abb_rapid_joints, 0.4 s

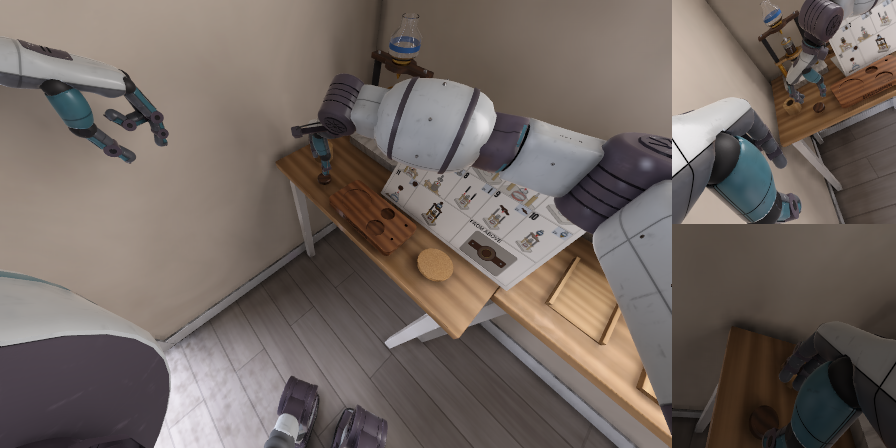R joints 111 11 -90 96 51 -64 53, 705 254 94, -1 1 -100, 78 62 0, 63, tips 21 16 153, 30 100 155, 6 99 154. L joints -6 62 69 136 92 -89 3, 420 479 293, 0 0 -100, -94 35 0, 22, tips 21 -29 154, 22 -87 155, 9 -55 93. Torso joints 377. Base. Camera 220 25 554, 52 19 -83, 35 -94 0
T_ROB_R: MoveAbsJ [110.7,11.5,-90.0,95.7,51.3,-64.0,52.8], vmax, fine, tool0;
T_ROB_R: g_MoveTo 63.2;
T_ROB_R: Set_thumb [21.4,16.1,152.9];
T_ROB_R: Set_index [30.1,99.8,154.8];
T_ROB_R: Set_middle [5.5,99.5,154.4];
T_ROB_L: MoveAbsJ [-5.6,62.1,69.4,135.8,92.2,-88.5,2.6], vmax, fine, tool0;
T_ROB_L: g_MoveTo 21.6;
T_ROB_L: Set_thumb [21.3,-28.8,153.6];
T_ROB_L: Set_index [22.2,-87.0,155.0];
T_ROB_L: Set_middle [9.0,-54.6,93.0];
Set_torso [377.2];
Set_base [0.0,0.0,0.0];

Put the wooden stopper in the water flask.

T_ROB_R: MoveAbsJ [108.8,11.4,-91.1,95.7,48.6,-63.4,54.4], vmax, fine, tool0;
T_ROB_R: Set_thumb [21.5,15.7,152.9];
T_ROB_R: Set_middle [5.6,99.5,154.3];
T_ROB_L: g_MoveTo 21.2;
T_ROB_L: Set_thumb [21.9,-29.0,153.6];
T_ROB_L: Set_index [22.9,-86.5,155.0];
T_ROB_L: Set_middle [9.0,-54.7,93.2];
Set_base [-0.1,-0.2,0.0];
